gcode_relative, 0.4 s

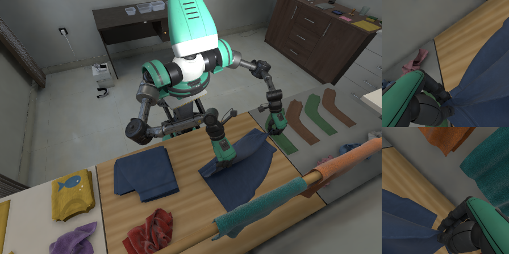R 570 -159 1046, 0 0 -100, 100 0 0, 0, tips 14 38 125, 20 53 126, 4 51 125, -12 47 122, -28 49 109. L 541 232 919, -8 -1 -100, -100 0 8, 1, tips 16 -37 125, 22 -54 127, 6 -53 126, -12 -47 122, -27 -49 110. Base. Camera 778 -476 1738, -50 34 -80, 55 83 1

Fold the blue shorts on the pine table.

T1 G91 G1 X38.6 Y-4.1 Z-33.3
T2 G91 G1 X11.7 Y-3.4 Z-14.7 A-0.1 B1.7 C0.0 S0.0
